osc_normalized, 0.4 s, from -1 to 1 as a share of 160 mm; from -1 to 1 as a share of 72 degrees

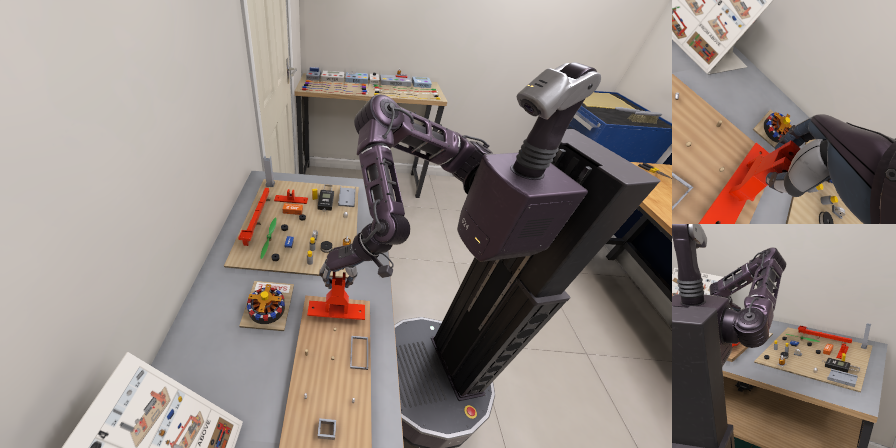R 474 47 1013, 1 1 -100, 97 -25 1, 26, tips 13 19 104, 20 58 105, 5 58 105, -8 35 47, -18 35 43. Base. Camera 591 496 1614, -17 -73 -66, -98 19 4

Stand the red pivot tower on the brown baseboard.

[-0.005, 0.004, -0.038, -0.009, -0.003, -0.007, 0.73, 0.000, 0.000, 0.000, 0.000, 0.000, 0.000, 0.000, 0.000, 0.000, 0.000, 0.000, 0.000, 0.000, 0.000, 0.000, 0.000, 0.000, 0.000]
